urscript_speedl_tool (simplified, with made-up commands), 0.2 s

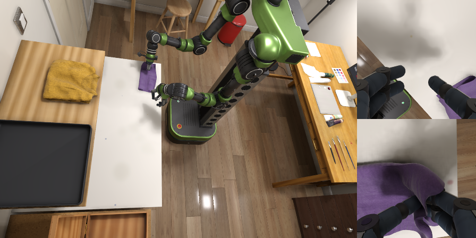R 94 1215 927, 0 100 5, 2 -5 100, 0, tips 0 -2 140, 12 8 144, -12 6 144. L 153 1136 626, -18 98 -2, -76 -13 64, 31, tips 0 25 146, 12 -23 147, -12 -23 146. Base. Camera 2041, 23 89 40, 97 -25 0

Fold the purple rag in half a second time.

right: speedl(in_tool([0.003, -0.006, -0.033, -0.06, -0.02, 0.00]), a=5)
right: rq_move(255)
right: set_thumb([0.000, 0.000, 0.000])
right: set_index([0.000, 0.000, 0.000])
right: set_middle([0.000, 0.000, 0.000])
left: speedl(in_tool([0.000, 0.000, 0.000, 0.00, 0.00, 0.00]), a=5)
left: rq_move(192)
left: set_thumb([0.000, 0.000, 0.000])
left: set_index([0.000, 0.000, 0.000])
left: set_middle([0.000, 0.000, 0.000])
set_base([0.000, 0.000, 0.00])
